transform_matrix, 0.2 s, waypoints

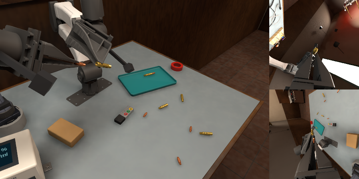R 289 84 322, 1 86 -51, 11 -51 -85, 5. L 288 156 291, 59 -79 15, 34 41 84, 9. Camera 584 -111 527, -46 64 -62, 79 62 5
right matrix: 0.994 0.108 0.009 0.289 0.048 -0.510 0.859 0.084 0.097 -0.853 -0.512 0.322; gripper: 0.005
left matrix: 0.730 0.343 0.591 0.288 0.446 0.415 -0.793 0.156 -0.517 0.843 0.150 0.291; gripper: 0.009

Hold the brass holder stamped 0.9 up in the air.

right matrix: 0.994 0.109 0.004 0.290 0.053 -0.516 0.855 0.087 0.095 -0.849 -0.519 0.317; gripper: 0.000
left matrix: 0.739 0.348 0.578 0.284 0.438 0.404 -0.803 0.144 -0.512 0.846 0.146 0.292; gripper: 0.004
